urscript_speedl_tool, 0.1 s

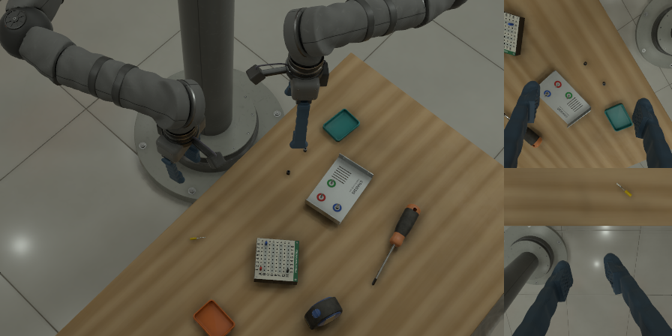R -92 1321 632, 0 100 1, -55 1 -84, 39. L 131 1243 707, -1 100 -9, -5 9 99, 112. Camera 1460, 3 90 43, 100 -3 0

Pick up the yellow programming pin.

speedl(in_tool([0.099, 0.041, 0.058, -0.01, 0.01, 1.51]), a=5) # right
rq_move(190) # right
speedl(in_tool([0.035, -0.077, 0.056, 0.05, 0.01, -0.88]), a=5) # left
rq_move(25) # left
